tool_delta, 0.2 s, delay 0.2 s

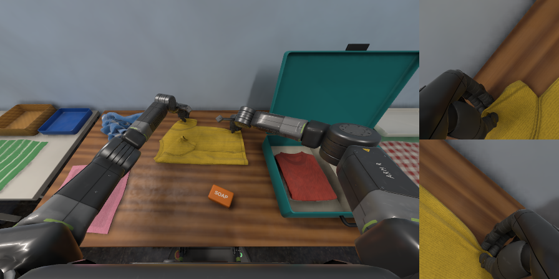R 127 574 516, 0 100 0, 0 0 100, 2, tips 16 41 123, 21 58 125, 4 58 125, -12 53 122, -28 55 110. L -143 574 600, 0 100 0, -34 0 -94, 0, tips 16 -43 122, 21 -57 125, 4 -55 124, -12 -52 122, -28 -54 109. Base. Head 0 48. Camera 590, 0 78 62, 100 0 0

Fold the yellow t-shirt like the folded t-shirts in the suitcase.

R500498491500500500498t500509497i500492498m500496499r500500500l500499500 L501506480502499497501t501493498i500508497m500501500r500499500l500499500 B500500500
